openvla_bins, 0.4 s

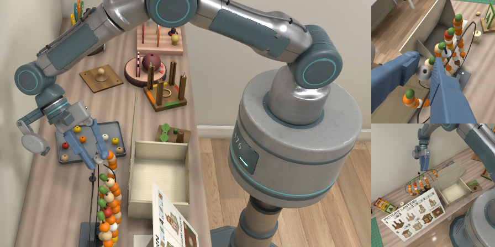R -227 98 1145, 52 84 18, -85 52 0, 23. Base. Camera 1218, 10 -71 -70

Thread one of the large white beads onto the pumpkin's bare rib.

130 132 134 128 128 128 1 128 128 128
